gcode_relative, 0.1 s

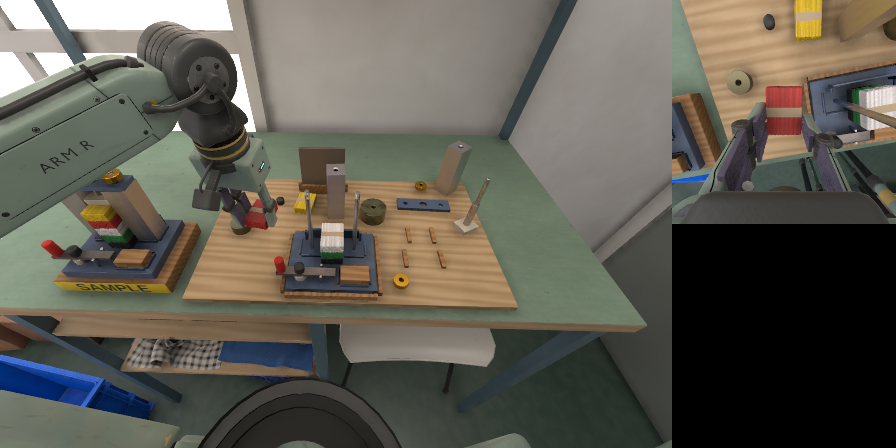R 598 5 116, 15 -8 -99, -51 -86 0, 39. Base. Head -17 47. Camera 232 -24 455, 65 -20 -73, -30 -95 0

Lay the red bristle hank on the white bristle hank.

G91 G1 X-20.6 Y-9.2 Z1.5 A0.2 B-0.1 C1.8 S35.7
